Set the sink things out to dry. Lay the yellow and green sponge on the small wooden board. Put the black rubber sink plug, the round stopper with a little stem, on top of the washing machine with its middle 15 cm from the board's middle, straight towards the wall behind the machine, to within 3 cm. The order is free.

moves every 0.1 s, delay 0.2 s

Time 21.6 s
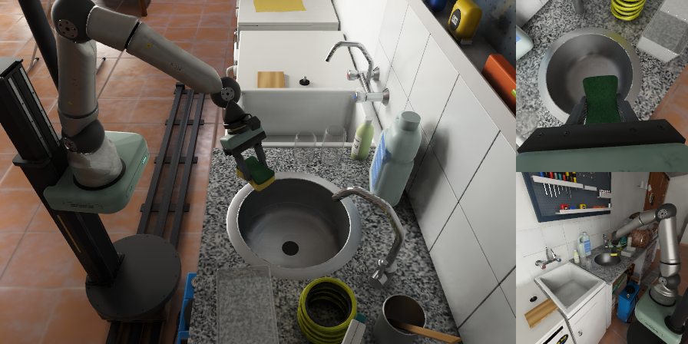C545 R504679423533588465427500431051e405584450

B501566577
B504565577
B508563574
B511558569
B513552564
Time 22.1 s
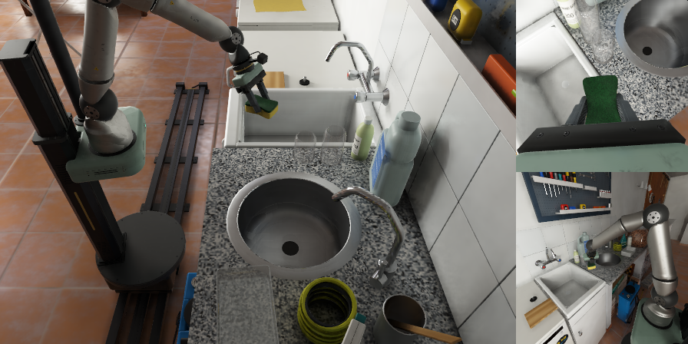C545 R508678509543587477452500412051e406584498

B514545558
B514538550
B513531541
B510523531
B507514520
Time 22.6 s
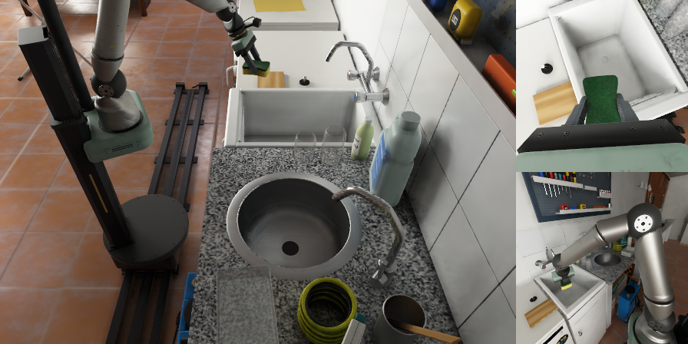C545 R503678564547587486472500404051e404584536

B503506509
hold
hold
hold
hold
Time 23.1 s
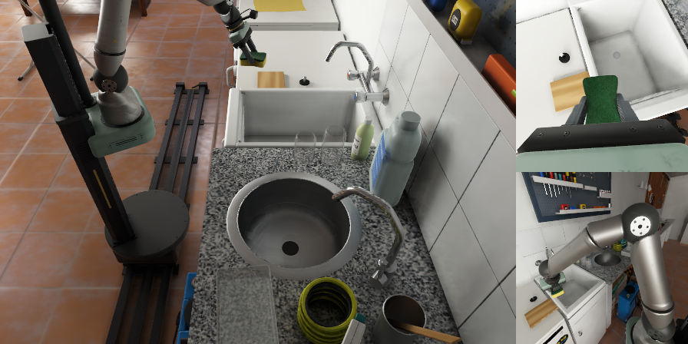C545 R500678580547587490478500402051e403584547

R506509509500497500500
R513520518500495500500
R518527527500493500500
R520529532500491500500
R522531533500490500500
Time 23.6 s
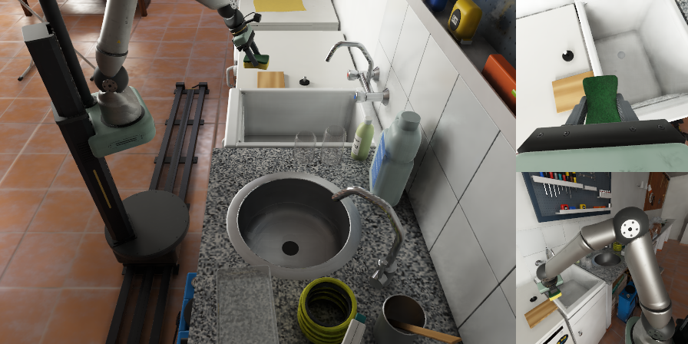C545 R503683584548588492482500402051e408586548

R522533532500490500500
R519535529500491500500
R517536525500491499500
R513533516500494499500
R508527509500497500500
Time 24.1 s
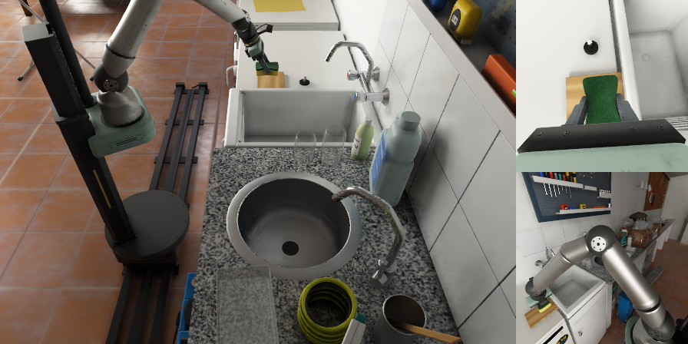C545 R515703603548588500501500400051e427597557

R504520505
R502514501
R501506500
R500502500
hold
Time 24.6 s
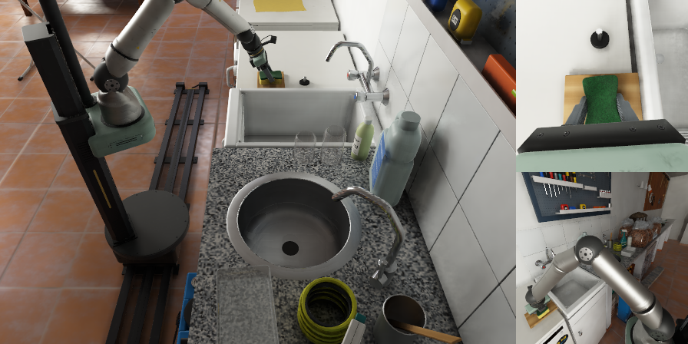C545 R518714607548588502506500400051e435605562

R500501500500499500500
hold
hold
R500501500500500500537
hold
hold
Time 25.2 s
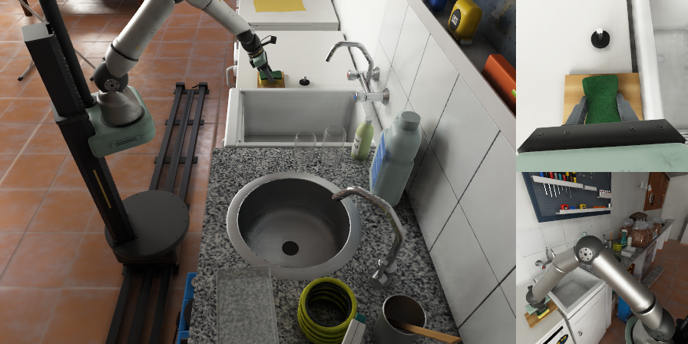C545 R518715607548588503506500400051e435605562

hold
R500497500
R496486500
R492472499
R486460499
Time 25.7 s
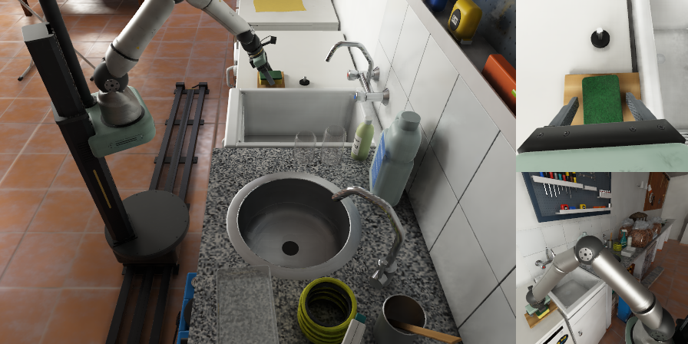C545 R518715607548588503506500400088e435605562

R482454499
R480450499
R479453499
R482461499
R486471500
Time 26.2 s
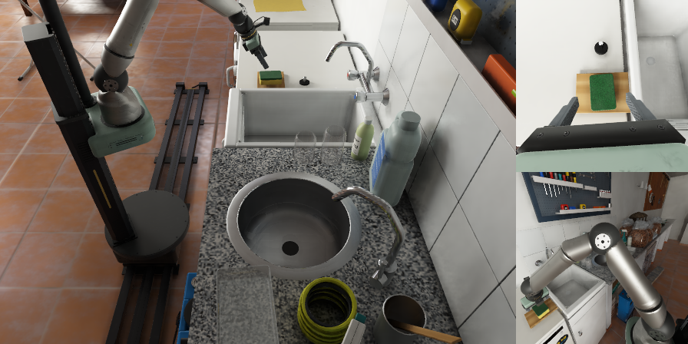C545 R511695607548588503506500400088e423594555

R492485500
hold
hold
hold
hold
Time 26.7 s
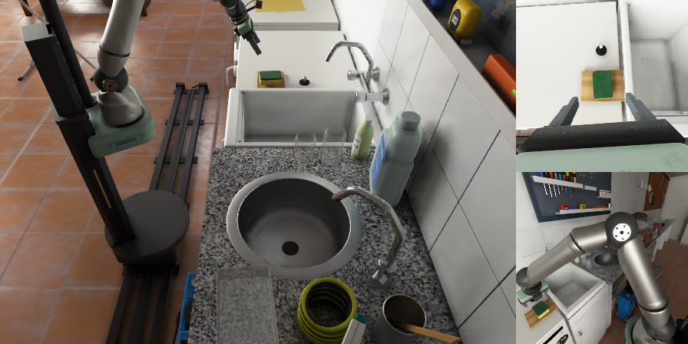C545 R504680606548588503506500400088e414589551

hold
hold
hold
hold
hold
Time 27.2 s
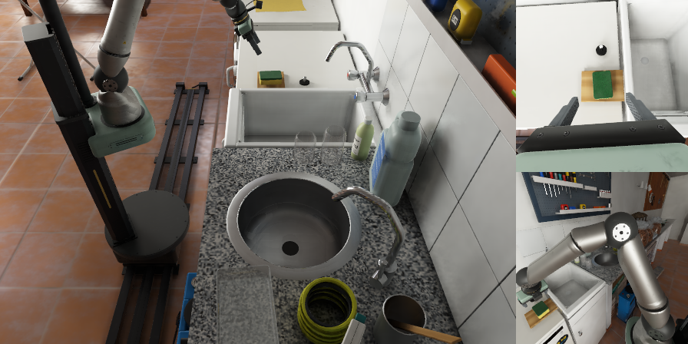C545 R504680606548588503506500400088e414589551

hold
hold
hold
hold
hold
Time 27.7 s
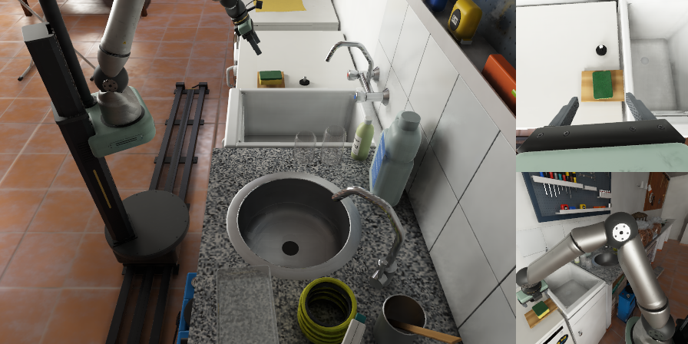C545 R504680606548588503506500400088e414589551

done
